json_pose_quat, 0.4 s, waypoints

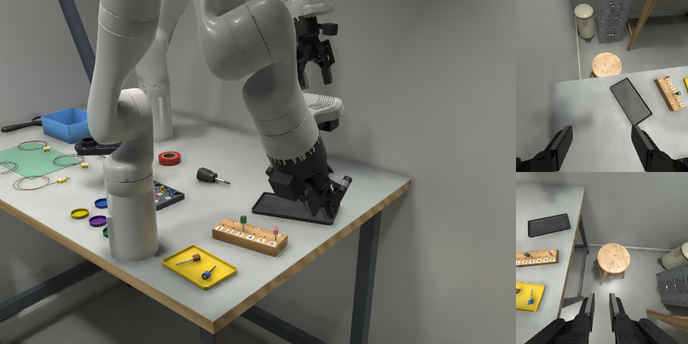R 375 -598 1027, 37 36 -86, 74 -67 4, 20. L 472 -50 1072, 22 -34 -91, -80 -60 3, 76. Camera 213 -1321 1404, 9 91 -40, 100 -10 0
{"right": {"position": [0.375, -0.598, 1.027], "rotation": [0.091, -0.877, -0.397, -0.253], "gripper": 0.020}, "left": {"position": [0.472, -0.050, 1.072], "rotation": [0.106, 0.875, -0.436, 0.181], "gripper": 0.076}}

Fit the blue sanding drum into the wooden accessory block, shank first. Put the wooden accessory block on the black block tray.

{"right": {"position": [0.297, -0.550, 0.965], "rotation": [0.117, -0.853, -0.444, -0.249], "gripper": 0.021}, "left": {"position": [0.363, -0.137, 0.995], "rotation": [0.100, 0.890, -0.373, 0.242]}}
